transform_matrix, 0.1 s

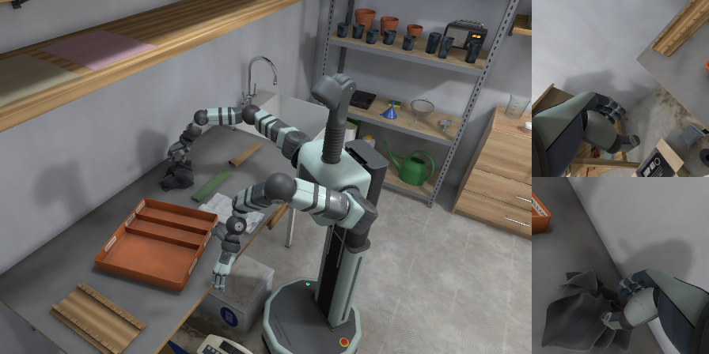R 483 -619 975, 0 4 -100, 80 -59 -2, 42, tips 13 13 104, 18 67 105, 3 68 105, -10 68 102. L 512 117 978, 7 10 -99, -69 -71 -12, 40, tips 12 -13 105, 18 -65 105, 3 -65 106, -11 -66 102. Base. Camera 712 861 2039, -34 -71 -62, -91 41 3
right matrix: 0.594 0.804 -0.004 0.483 0.804 -0.594 0.035 -0.619 0.026 -0.025 -0.999 0.975; gripper: 0.042; thumb: 0.013 0.013 0.104; index: 0.018 0.067 0.105; middle: 0.003 0.068 0.105; ring: -0.010 0.068 0.102
left matrix: 0.720 -0.690 0.070 0.512 -0.693 -0.714 0.097 0.117 -0.017 -0.118 -0.993 0.978; gripper: 0.040; thumb: 0.012 -0.013 0.105; index: 0.018 -0.065 0.105; middle: 0.003 -0.065 0.106; ring: -0.011 -0.066 0.102
base: 0.000 0.000 0.000

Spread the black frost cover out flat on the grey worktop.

right matrix: 0.617 0.783 -0.081 0.490 0.787 -0.611 0.091 -0.624 0.022 -0.120 -0.993 0.962; gripper: 0.034; thumb: 0.013 0.021 0.103; index: 0.018 0.062 0.104; middle: 0.003 0.065 0.104; ring: -0.010 0.065 0.102
left matrix: 0.720 -0.690 0.070 0.512 -0.693 -0.714 0.096 0.117 -0.017 -0.118 -0.993 0.978
